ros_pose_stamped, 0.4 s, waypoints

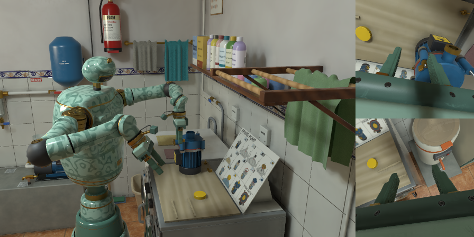R 475 -360 294, 61 11 -79, 18 -98 -1, 64. L 450 96 236, 1 0 -100, -38 92 -1, 51. Base. Camera 767 -1377 797, -21 94 -28, 98 21 0
right_pose: {position: {x: 0.4747, y: -0.3597, z: 0.2945}, orientation: {x: -0.941, y: -0.082, z: -0.326, w: 0.032}}
right_gripper: {position: 0.0642}
left_pose: {position: {x: 0.4498, y: 0.0961, z: 0.2361}, orientation: {x: -0.194, y: 0.981, z: -0.003, w: 0.004}}
left_gripper: {position: 0.0513}
base: {forward: 0.0000, left: 0.0000, turn_left: 0.000}

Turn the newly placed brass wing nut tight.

right_pose: {position: {x: 0.4745, y: -0.3593, z: 0.2947}, orientation: {x: -0.941, y: -0.082, z: -0.326, w: 0.032}}
left_pose: {position: {x: 0.4599, y: 0.1275, z: 0.2353}, orientation: {x: -0.194, y: 0.981, z: 0.000, w: 0.000}}
left_gripper: {position: 0.0114}
